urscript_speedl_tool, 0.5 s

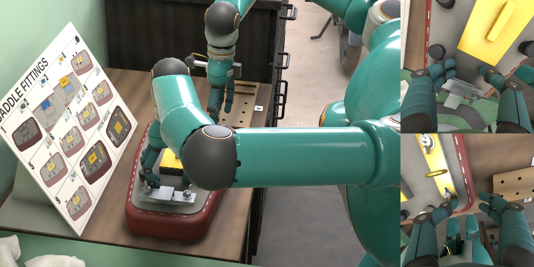R 52 816 1300, 0 100 0, 33 0 94, 37, tips 0 -25 144, 12 28 146, -12 29 147. L -49 832 1074, 0 100 0, 97 0 24, 42, tips 0 30 146, 12 -29 147, -12 -29 147. Base. Camera 912, 1 56 83, 100 -1 0

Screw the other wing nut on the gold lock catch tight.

speedl(in_tool([0.042, -0.034, 0.000, 0.00, 0.00, 0.00]), a=5) # right
rq_move(167) # right
set_thumb([0.000, -0.009, 0.001]) # right
set_index([0.000, 0.000, 0.000]) # right
set_middle([0.000, 0.000, 0.000]) # right
speedl(in_tool([0.000, 0.000, 0.000, 0.00, 0.00, 0.00]), a=5) # left
rq_move(162) # left
set_thumb([0.000, 0.000, 0.000]) # left
set_index([0.000, 0.000, 0.000]) # left
set_middle([0.000, 0.000, 0.000]) # left
set_base([0.000, 0.000, 0.000])
